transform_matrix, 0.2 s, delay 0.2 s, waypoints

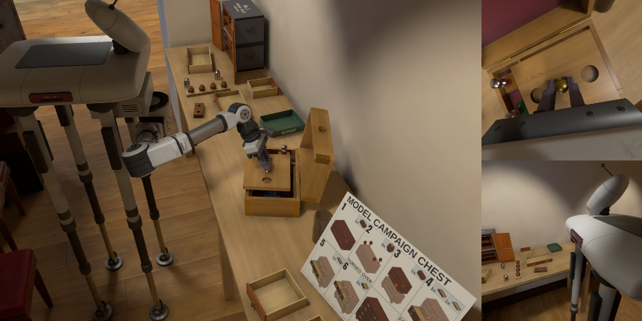R 655 -219 141, 41 -14 -90, -33 -94 0, 23. Base. Camera 528 -1423 1115, 2 79 -62, 100 -5 -3
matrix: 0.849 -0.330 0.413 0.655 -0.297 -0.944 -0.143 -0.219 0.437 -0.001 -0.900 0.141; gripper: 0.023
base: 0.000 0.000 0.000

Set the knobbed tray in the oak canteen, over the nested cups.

matrix: 0.848 -0.332 0.412 0.655 -0.299 -0.943 -0.144 -0.218 0.437 -0.001 -0.900 0.138; gripper: 0.000
